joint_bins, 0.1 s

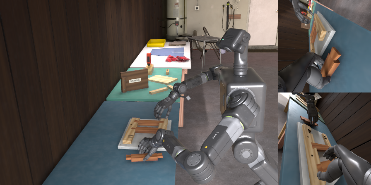R joints 10 81 -28 121 78 -28 -19, 404 -285 74, 26 8 -96, 64 73 23, 52, tips 15 13 125, 21 80 125, 4 80 125, -12 81 122, -28 83 110. L joints 51 45 -73 113 36 -43 -19, 472 89 20, 56 9 -82, -16 99 0, 35, tips 16 -23 124, 20 -73 125, 4 -73 126, -13 -61 120, -28 -67 109. Torso joints 288. Base. Camera 276 1369 842, 15 -93 -34, -99 -15 -4

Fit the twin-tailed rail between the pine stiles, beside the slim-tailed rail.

128 128 128 128 128 128 128 139 128 128 128 128 128 128 128 128 128 128 128 128 128 128 128 134 127 130 132 134 121 128 53 127 134 131 128 125 129 128 126 128 128 127 128 128 128 128 128 128 128 128
